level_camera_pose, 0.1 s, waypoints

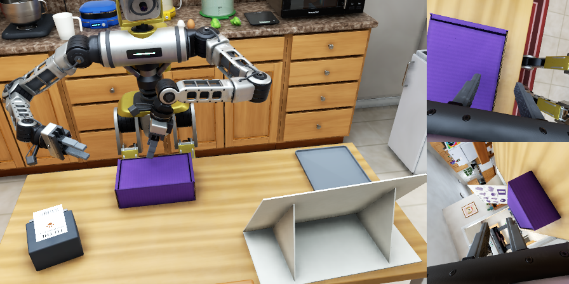R -408 692 949, 92 14 -37, -5 97 24, 30. L -218 730 1013, -34 94 -4, -10 0 100, 61. Base. Camera 840, -1 57 82, 100 3 0
R398673487592514463495597524030 L446682503466594496490500600061 B500500500

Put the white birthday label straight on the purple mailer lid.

R396673485592515463501592539030 L448677497475597498490500599041
